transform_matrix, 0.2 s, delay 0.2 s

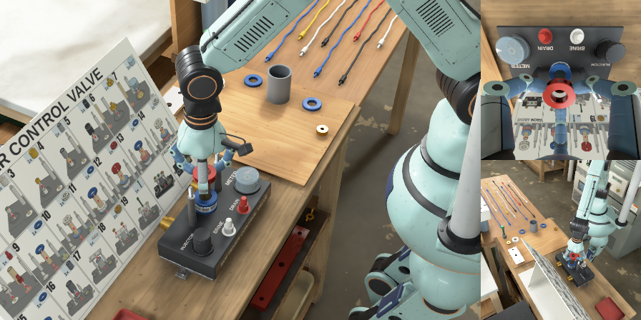R 405 287 137, 0 0 -100, 51 86 0, 40, tips 0 -30 132, 23 13 132, -23 13 132. Base. Camera -49 1047 1067, 31 -63 -71, -89 -45 1
matrix: -0.862 0.506 0.000 0.405 0.506 0.862 0.000 0.287 0.000 0.000 -1.000 0.137; gripper: 0.040; thumb: 0.000 -0.030 0.132; index: 0.023 0.013 0.132; middle: -0.023 0.013 0.132
base: 0.000 0.000 0.000

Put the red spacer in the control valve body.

matrix: -0.862 0.506 0.003 0.405 0.506 0.862 -0.004 0.288 -0.005 -0.002 -1.000 0.124; gripper: 0.025; thumb: 0.000 -0.025 0.130; index: 0.015 0.009 0.128; middle: -0.017 0.009 0.129
